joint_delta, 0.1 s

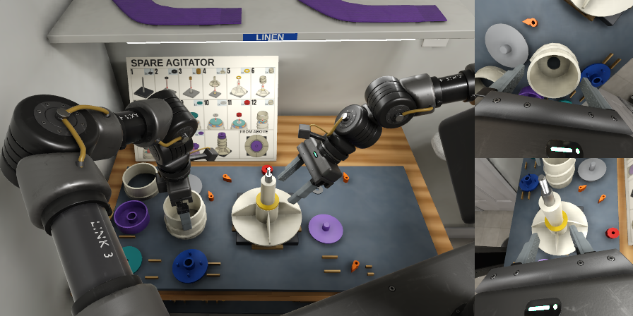R joints 94 36 -108 111 -32 4 -99, 505 -60 135, 6 67 -74, 100 -10 0, 60. L joints 106 16 -126 88 -59 16 -114, 576 180 92, 0 0 -100, -100 9 0, 110. Torso joints 697. Base. Camera 27 222 814, 65 -22 -73, -34 -94 -2

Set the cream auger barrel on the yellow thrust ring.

R569482454505370506538495 L498500499498502499498474 T501 B500500500
